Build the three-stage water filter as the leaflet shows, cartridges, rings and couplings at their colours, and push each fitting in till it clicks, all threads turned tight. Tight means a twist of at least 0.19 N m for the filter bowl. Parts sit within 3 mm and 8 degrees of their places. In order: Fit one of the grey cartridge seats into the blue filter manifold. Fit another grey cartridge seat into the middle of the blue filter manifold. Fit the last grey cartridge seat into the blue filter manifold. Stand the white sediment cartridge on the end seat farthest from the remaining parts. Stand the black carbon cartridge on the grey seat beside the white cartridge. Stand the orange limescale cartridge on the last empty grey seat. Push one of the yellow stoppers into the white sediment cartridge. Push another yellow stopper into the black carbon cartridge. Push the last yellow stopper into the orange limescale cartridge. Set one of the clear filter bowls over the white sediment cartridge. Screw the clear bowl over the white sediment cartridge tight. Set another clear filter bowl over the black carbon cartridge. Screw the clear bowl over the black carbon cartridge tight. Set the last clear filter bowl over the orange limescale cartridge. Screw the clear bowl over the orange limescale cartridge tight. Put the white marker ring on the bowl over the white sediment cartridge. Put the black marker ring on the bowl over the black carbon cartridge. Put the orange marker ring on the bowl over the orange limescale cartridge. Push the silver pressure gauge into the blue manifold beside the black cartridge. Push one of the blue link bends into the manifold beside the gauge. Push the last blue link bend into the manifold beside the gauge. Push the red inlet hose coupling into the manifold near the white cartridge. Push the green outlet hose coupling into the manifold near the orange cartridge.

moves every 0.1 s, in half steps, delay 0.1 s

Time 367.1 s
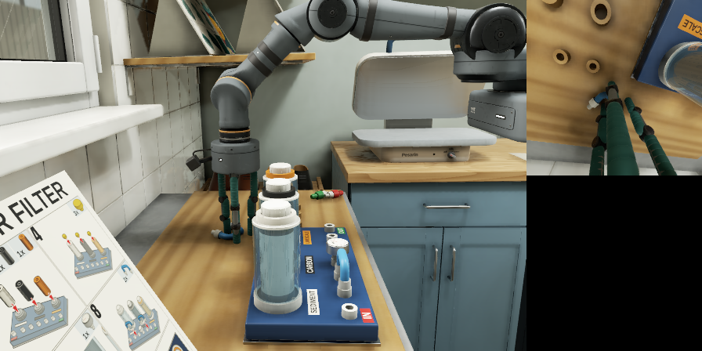C514 R485584470500600500583500444042e532475465

hold
hold
hold
hold
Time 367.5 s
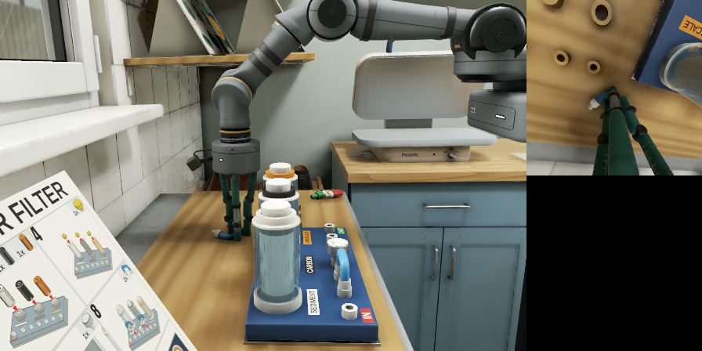C514 R485584470500600500583500444021e532475465

hold
hold
R499502498500500500490
hold
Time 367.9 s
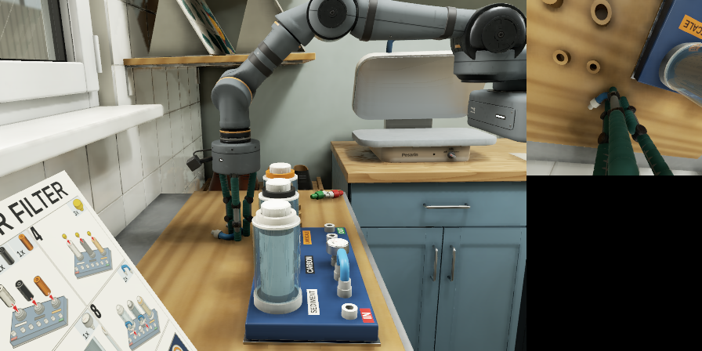C514 R485584470499600500583501444020e532475465

hold
hold
hold
R504472495496504500500
R515442493491510501500
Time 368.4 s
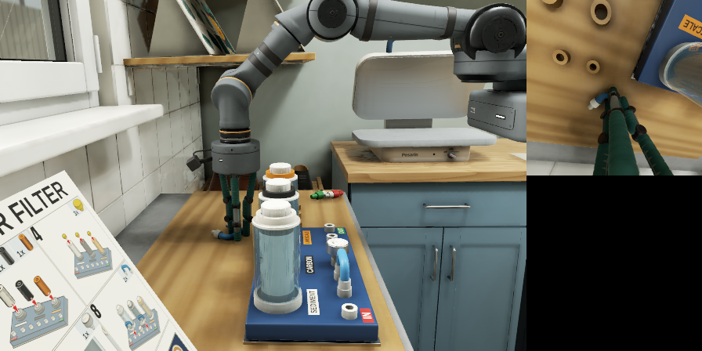C514 R485582469499600499582500443020e533473465

R543420490475522501500e541424522
R570414488459532502500
R578406497453538503500
R574404506454538505500
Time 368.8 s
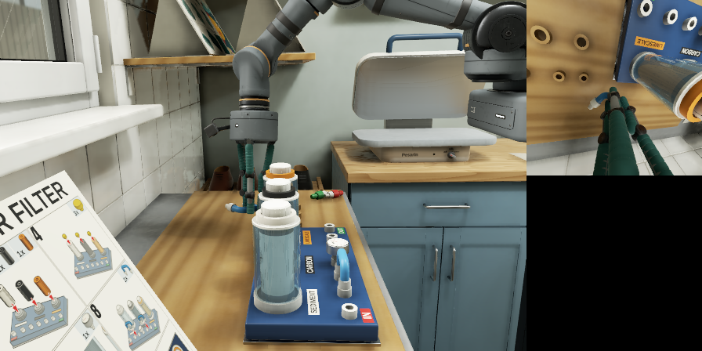C514 R497564468493597476568487428020e545454472

R567404499459538509500
R562404483463540516500
R557410467466538518500
R550422463469532519500
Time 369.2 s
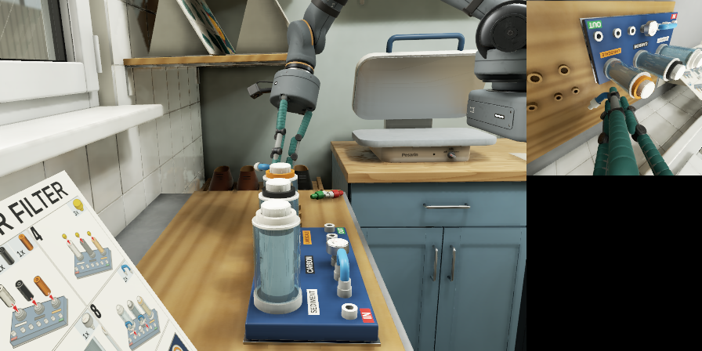C514 R509546466474587457550474417020e561441477

R534442472476524515500
R521462485482516509500
R510480494489508505500
hold
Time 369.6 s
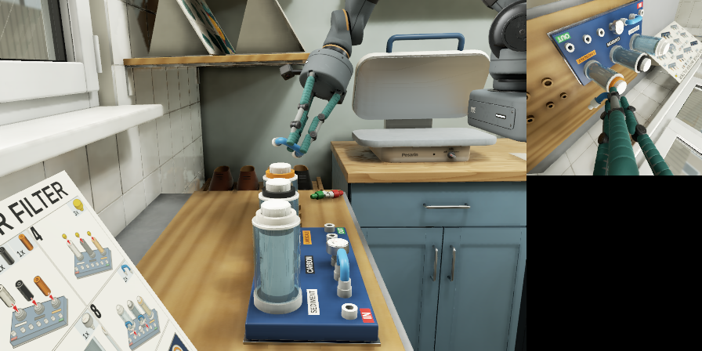C514 R516534461458575450539465415020e576433475

hold
hold
B497500500
B488500500
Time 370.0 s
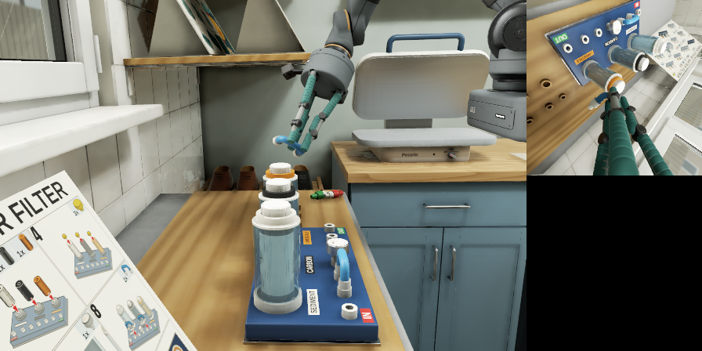C514 R516534461458575449539464415020e577433475

B475500500
B462499500
B451499499
B444500499
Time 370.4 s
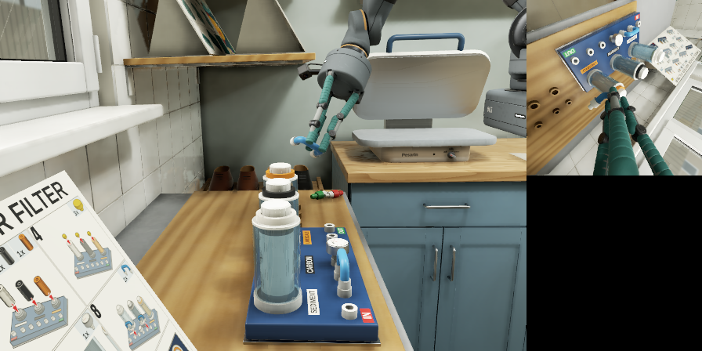C514 R528534460458575449539464415020e586433475

B438499499
B437499500
B438500500
B442499499
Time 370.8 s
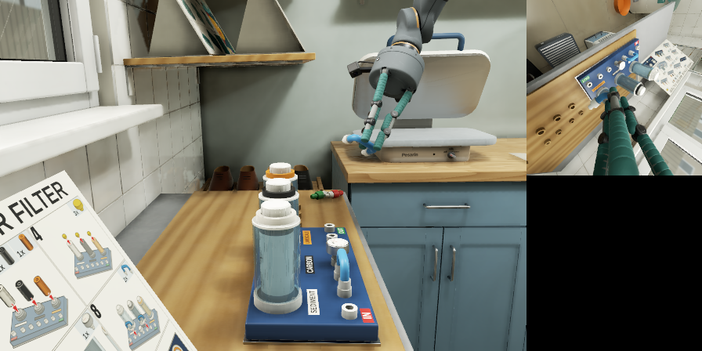C514 R555534458458575449539464415020e612433473

B449499499
B459499500
B470499500
B483500500
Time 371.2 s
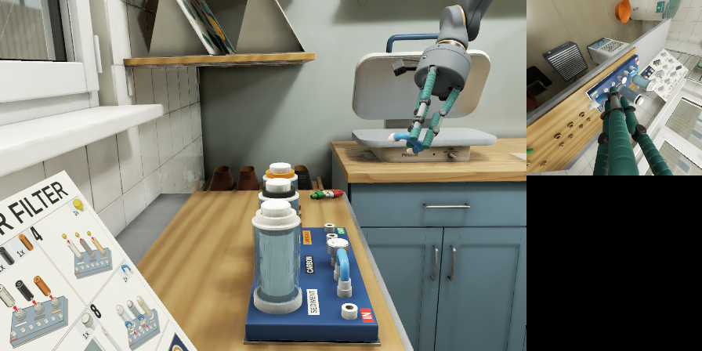C514 R576534457457575449539465415020e634433472

hold
R494502499501500497500
hold
hold
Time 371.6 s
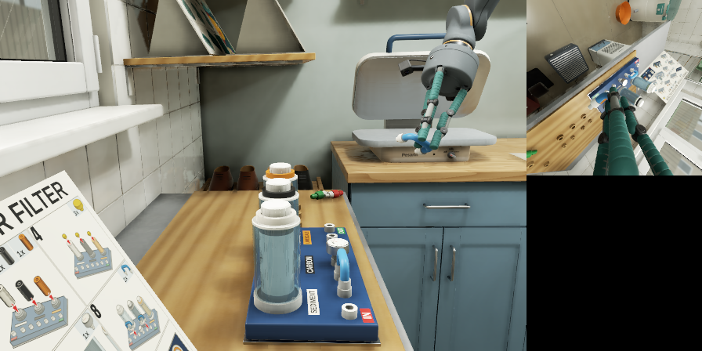C514 R578534457458576450538464415020e639433472

R503498501
hold
hold
R489500493489504513500
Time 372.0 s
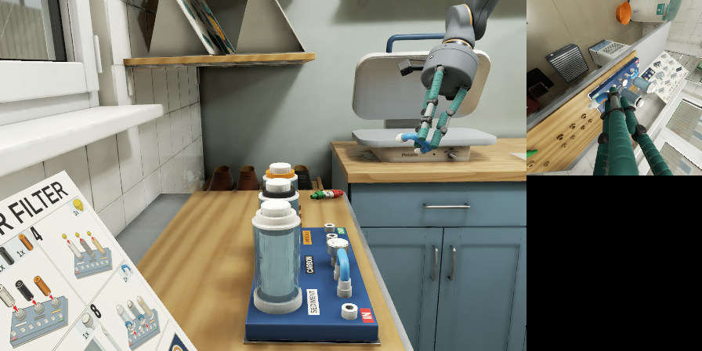C514 R578534457458576450538464415020e638433472

R479496485478510530500
R467494480466520540500
R456492478458526542500
R445494475450532538500
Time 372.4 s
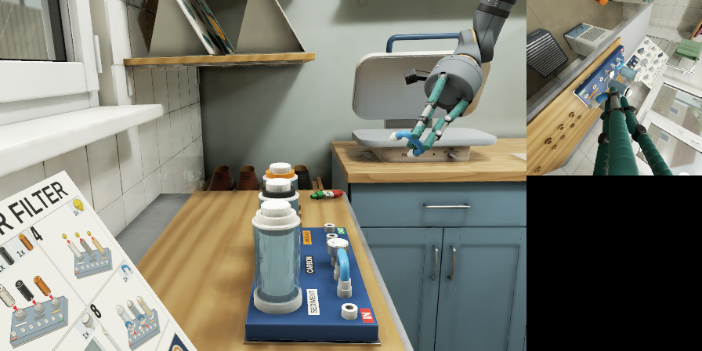C514 R571533453435549442538455419020e638443479

R438494472443534530500
R437500473441536522500
R436510471439538516500
R435524470439540512500
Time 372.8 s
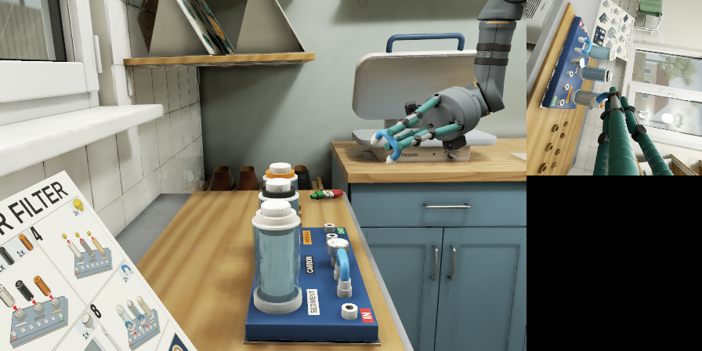C514 R558533447415512448529429436020e628466479

R433538471439542507500
R433552471441544503500
R433566471442546501500
R437572470445544498500
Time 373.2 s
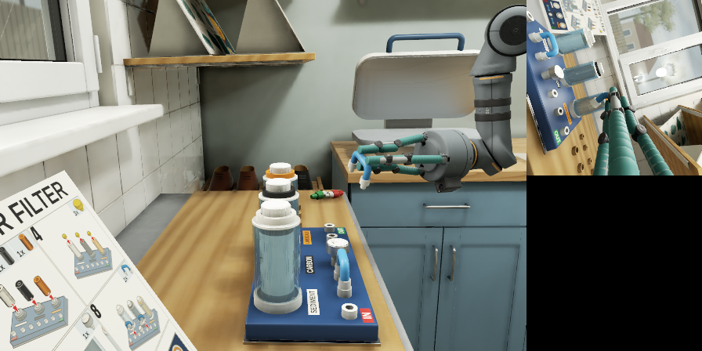C514 R543543441403491476517408466020e616491458

R443574472447542497500
R457566479456536494500e489566382
R473558486468526494500
R488542491481514495500
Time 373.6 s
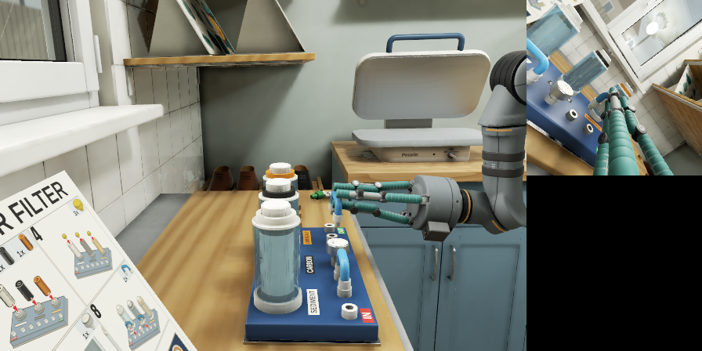C514 R533556437401488501512401491019e612505438

R493530497
R497516499
R500508500
hold
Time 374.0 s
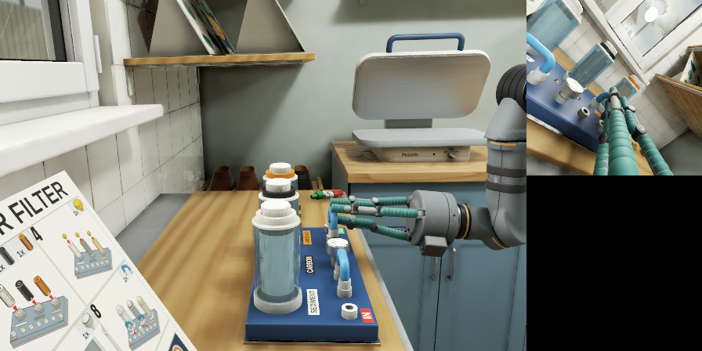C514 R532562436401490506510401497020e612511432

R500502500
hold
hold
hold
hold
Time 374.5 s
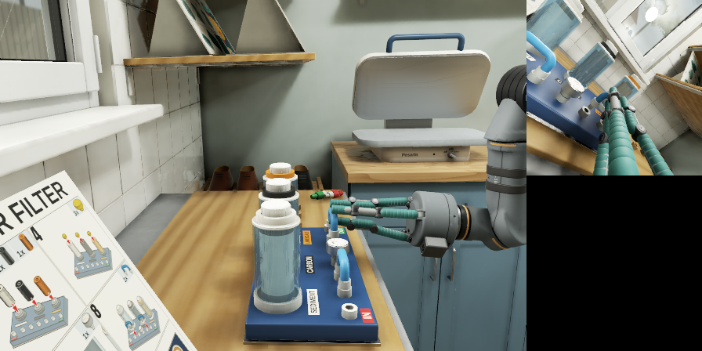C514 R532562436401490506510401497020e612511432

R502502499499502498500
R502506499
R502508499499502498500
R500508500
R500508500
